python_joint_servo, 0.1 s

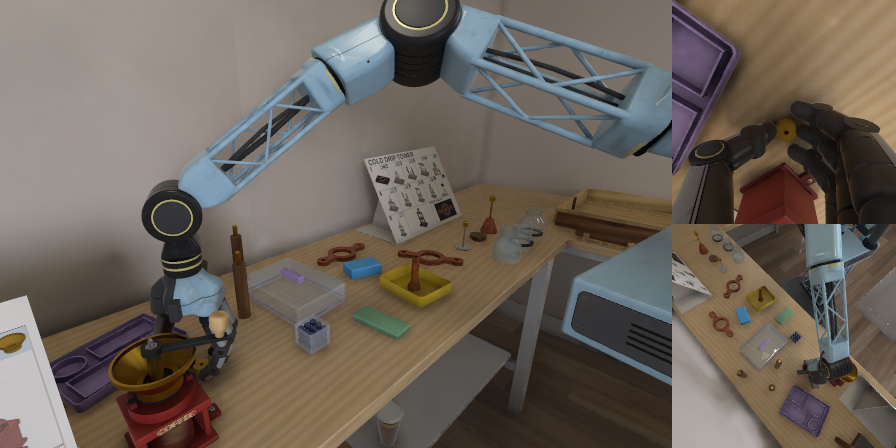R joints -27 64 39 78 -45 54 -162, 575 610 28, 0 0 -100, -51 -86 0, 22, tips 0 -20 174, 30 16 176, 0 25 178, -30 16 176. Torso joints 469. Camera 0 687 467, 79 -51 -34, -54 -84 -1
arm.servo_j([-0.474, 1.109, 0.686, 1.367, -0.779, 0.940, -2.830])
arm.gripper.move(0.022)
arm.move_thumb(0.000, -0.020, 0.174)
arm.move_index(0.030, 0.016, 0.176)
arm.move_middle(0.000, 0.025, 0.178)
arm.move_ring(-0.030, 0.016, 0.176)
torso.move(0.469)

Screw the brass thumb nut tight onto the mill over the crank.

arm.servo_j([-0.465, 1.076, 0.703, 1.372, -0.762, 0.968, -2.838])
arm.gripper.move(0.007)
arm.move_thumb(0.000, -0.013, 0.172)
arm.move_middle(0.000, 0.013, 0.175)
